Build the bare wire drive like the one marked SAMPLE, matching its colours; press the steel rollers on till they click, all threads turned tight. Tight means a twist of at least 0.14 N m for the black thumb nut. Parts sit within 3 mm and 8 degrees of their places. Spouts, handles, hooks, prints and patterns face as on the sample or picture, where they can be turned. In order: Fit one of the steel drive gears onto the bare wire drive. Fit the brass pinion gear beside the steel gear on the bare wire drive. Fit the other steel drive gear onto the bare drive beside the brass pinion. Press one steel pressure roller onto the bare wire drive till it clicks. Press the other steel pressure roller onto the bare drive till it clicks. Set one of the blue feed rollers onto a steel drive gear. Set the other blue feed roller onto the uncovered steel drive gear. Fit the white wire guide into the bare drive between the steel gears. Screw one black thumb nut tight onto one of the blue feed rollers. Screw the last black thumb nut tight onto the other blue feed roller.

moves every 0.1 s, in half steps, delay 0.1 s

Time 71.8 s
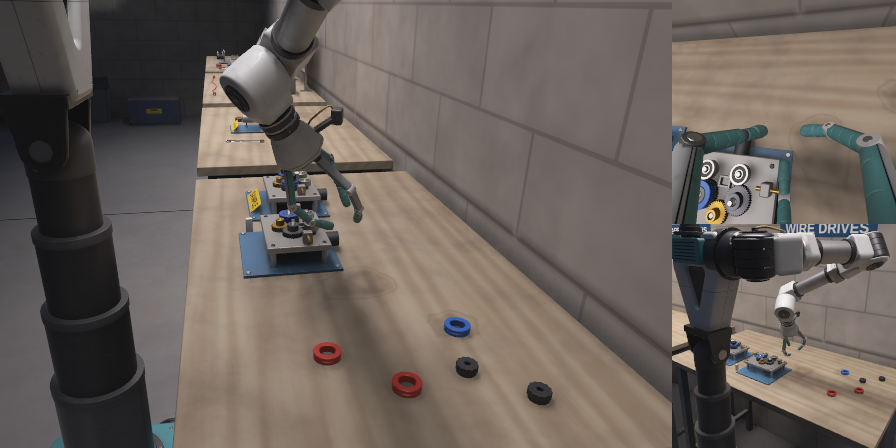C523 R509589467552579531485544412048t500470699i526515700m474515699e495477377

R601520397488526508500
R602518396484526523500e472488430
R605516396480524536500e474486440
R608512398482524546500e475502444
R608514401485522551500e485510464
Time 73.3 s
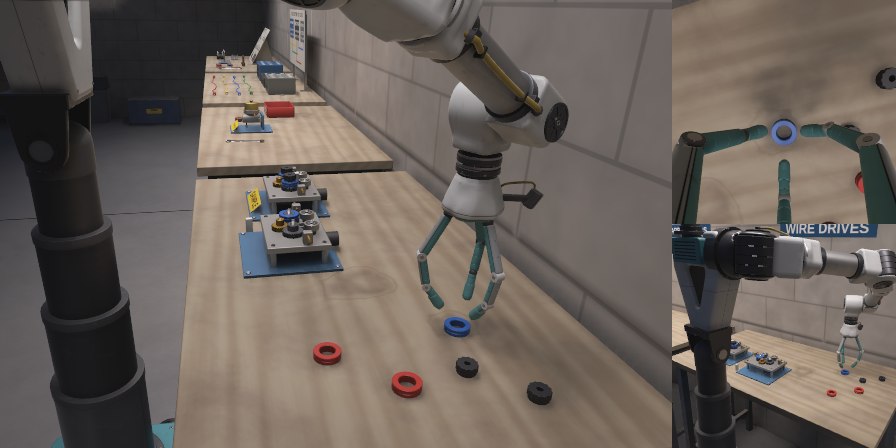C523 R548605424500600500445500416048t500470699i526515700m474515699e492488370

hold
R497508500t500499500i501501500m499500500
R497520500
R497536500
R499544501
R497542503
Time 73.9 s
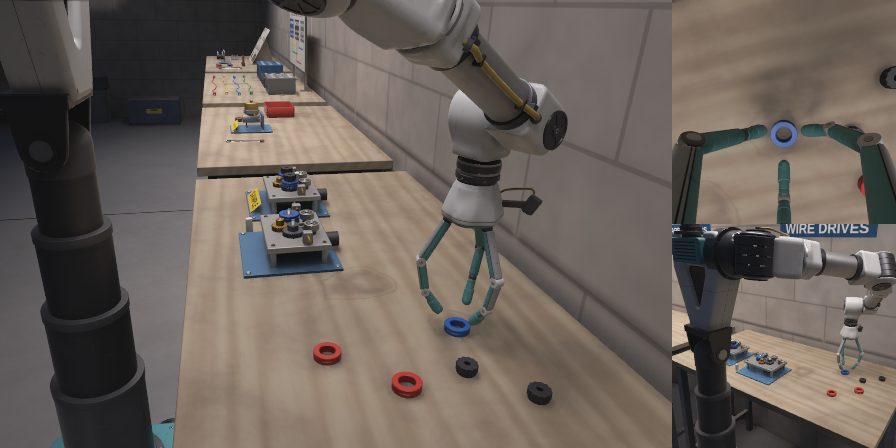C523 R548609424500600500445500416049t500469699i527516700m473515699e492491371

R499532501
R496518502
R496508502
hold
hold
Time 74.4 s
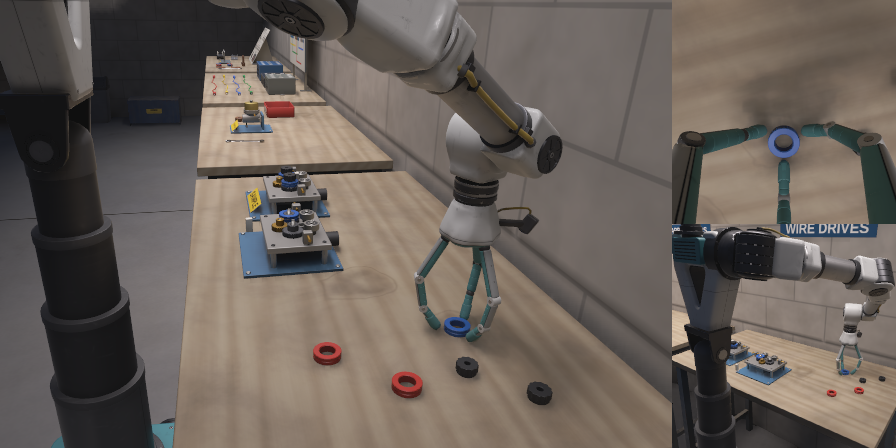C523 R548614424500600500445500416049t500469699i527516700m473515699e492494373

R499498501
hold
Rt500502500i498498500m502499500
Rt500505500i496497500m504498500
hold
Rt500505500i496497500m504498500
Rt500505500i496498500m504498500
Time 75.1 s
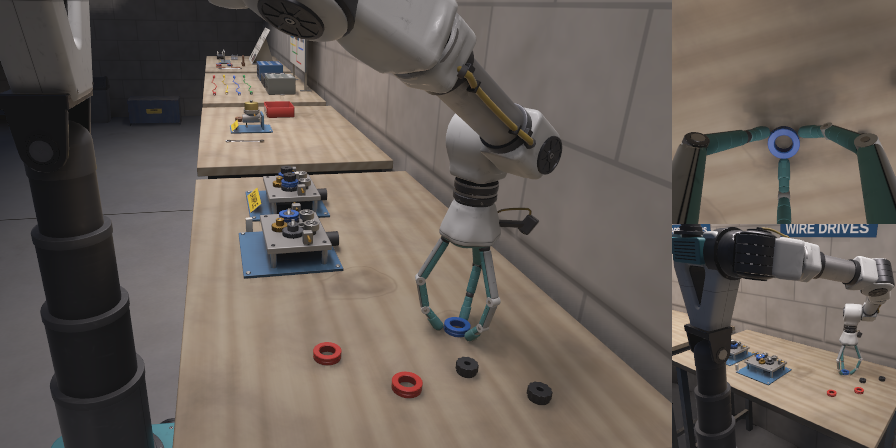C523 R548614424500600500445500416039t500475699i522513699m478513699e492494373

Rt500505500i496498500m504498500
Rt500501500i499500500m500499500
Rt500504499i493496498m506496498
Rt500509497i487492496m512492496
Rt500513496i484490495m517490495
R496494502m516491495
R496482502
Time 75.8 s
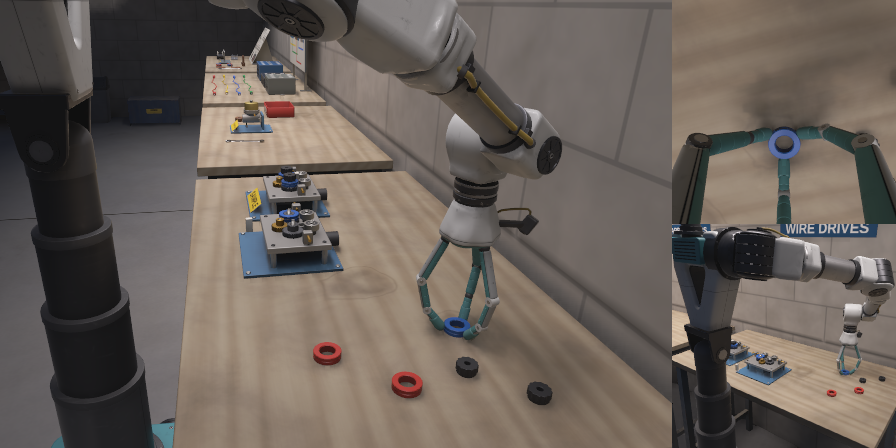C523 R548614424500600500445500416034t500477699i521512699m479512699e492494373

R496464504t500511497i484491495
R485440513
R468422528
R442418550
R419428572e504444498
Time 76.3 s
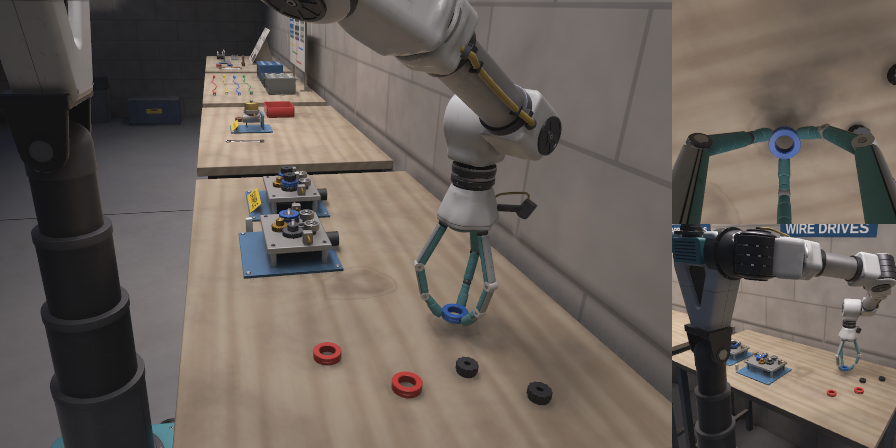C523 R546607425500600500445500416034t500477699i521512699m479512699e492489370

R401444588
R395456596
R389464599
R387466597
R386466599
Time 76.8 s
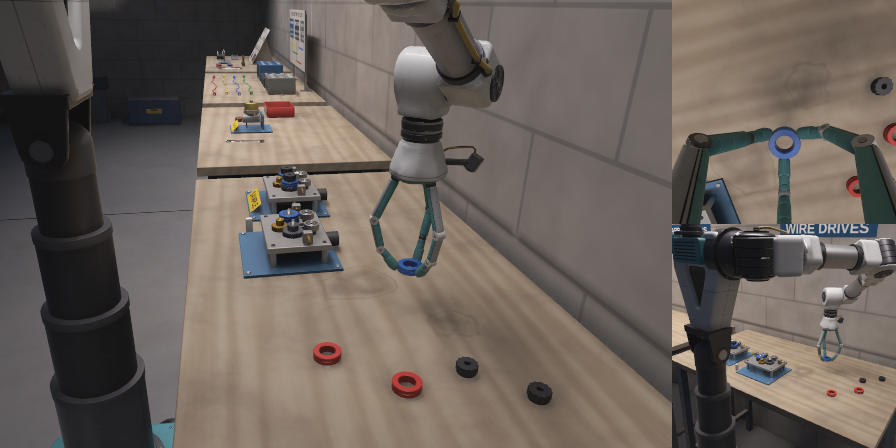C523 R529596441500600500445500416034t500477699i521512699m479512699e493479373

R388466600
R386468602e518476569
R388468600
R388468600
R387470597
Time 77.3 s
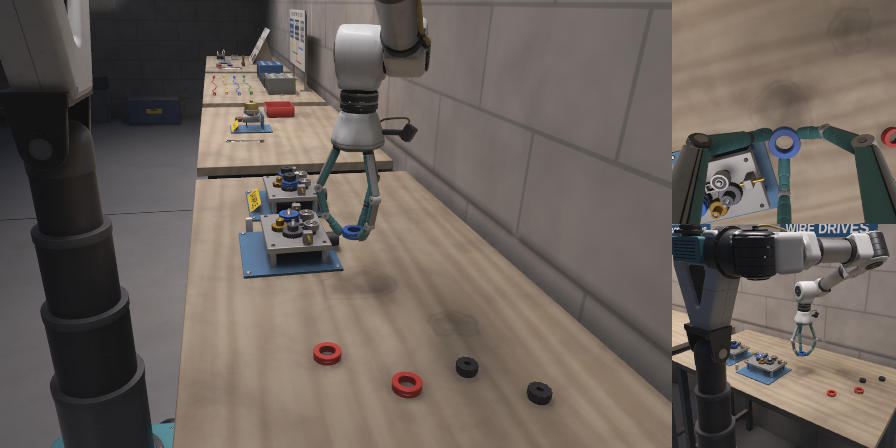C523 R507590461500600500445500416034t500477699i521512699m479512699e497474385

R389476596
R394486593
R411508578e505508586
R431530559
R457538537
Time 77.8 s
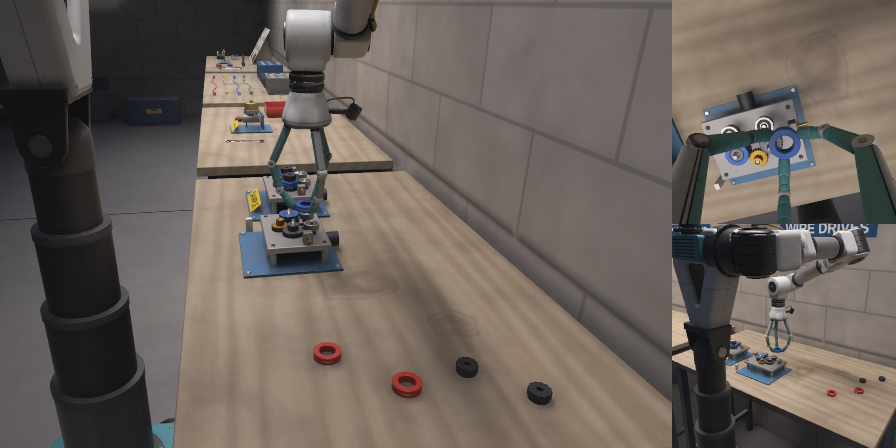C523 R485587481500600500445500416034t500477699i521512699m479512699e499473406

R478536518
R490524507
hold
R496504502
hold
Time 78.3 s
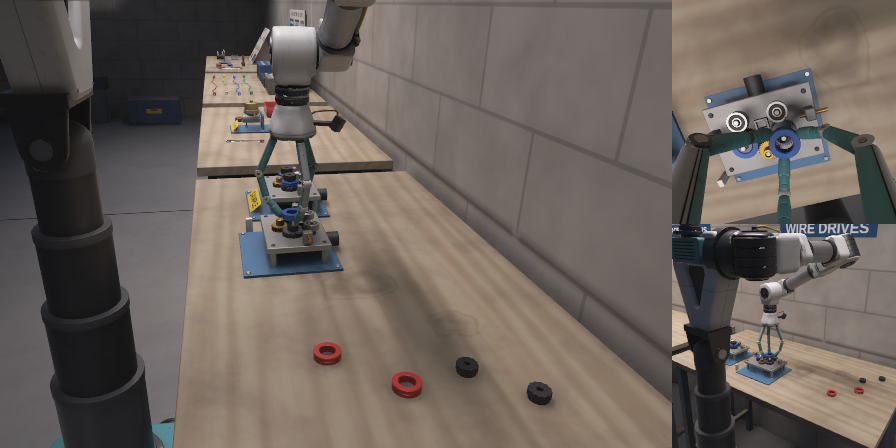C523 R481593484500600500445500416034t500477699i521512699m479512699e499476409

hold
R499498501
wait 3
R500498503
hold
Ri483492495m516492495
hold
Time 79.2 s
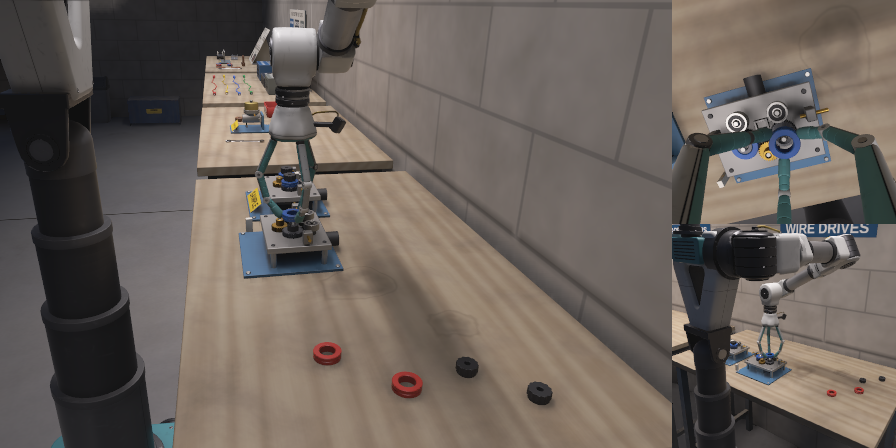C523 R481593484500600500445500416034t500477699i521512699m479512699e499476409

hold
R499500501
R497502503
R497506503
R497508503
R499510501
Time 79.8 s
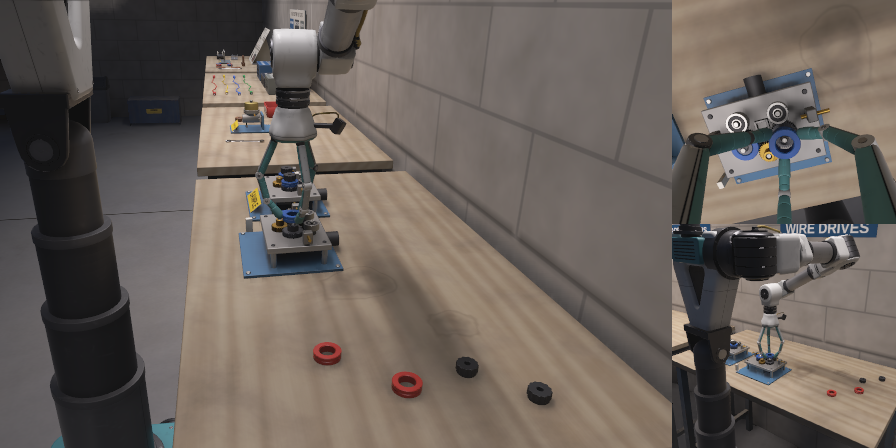C523 R481594485500600500445500416034t500478699i521513699m479513699e499477410

R499512501
R499512501
R499512501
R499512501
R497512500
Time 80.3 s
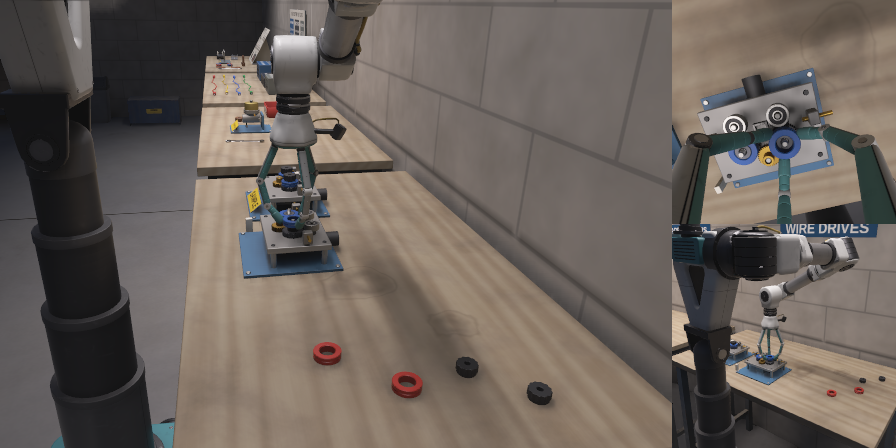C523 R481597485500600500445500416034t500478699i521513699m479513699e499479410

R497512500
R496512502
R497510503
hold
hold
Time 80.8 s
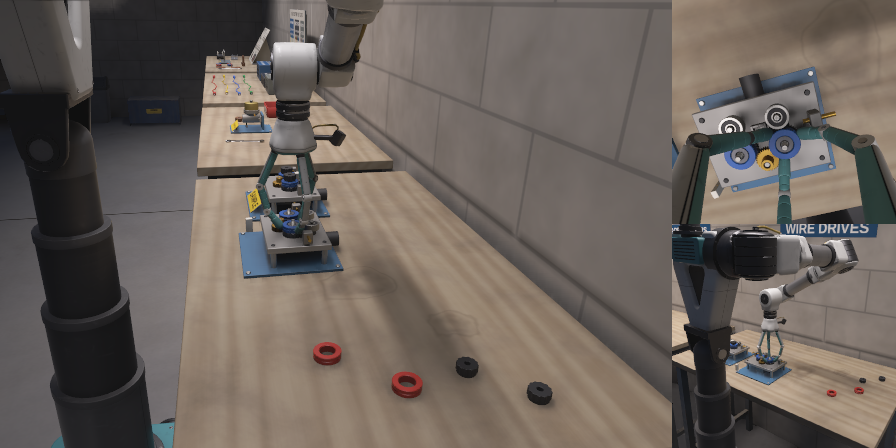C523 R481600485500600500445500416034t500478699i521513699m479513699e499481411

hold
R497498500t500507498i488493496m512494496
R497494500t500502499i496498499m504498499
R497480500t500499500i501500500m499500500
R497464503500500497500t500499500i501501500m499501500
R492440506512496487500t500499500i501501500m499501500
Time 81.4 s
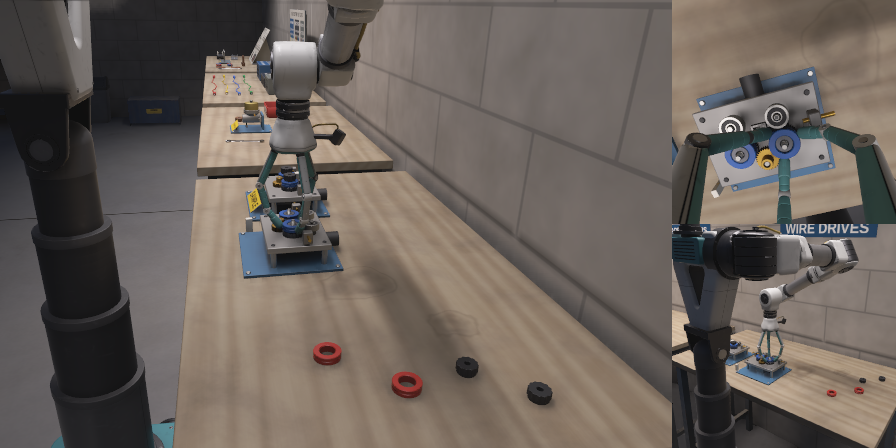C523 R481598485500600500445500416037t500476699i522513699m478513699e499480410

R479424513523492475500t500498500i502501500m498501500
R455428534534484469500t500495500i503502500m496502500
R430448561537478469500i503502500
R414476587530472476500t500496500i502501500e495488567
R406500604519468485500e491510601
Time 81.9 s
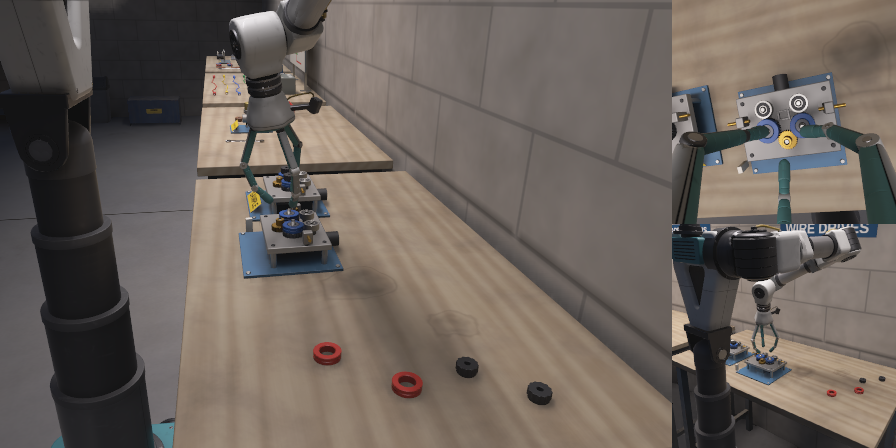C523 R474586493517596521457526414047t500471699i526515700m474516699e499470412

R406520612503466497500
R411536611488468508500
R428552595471474517500
R446560576461478521500
R465556549461486521500
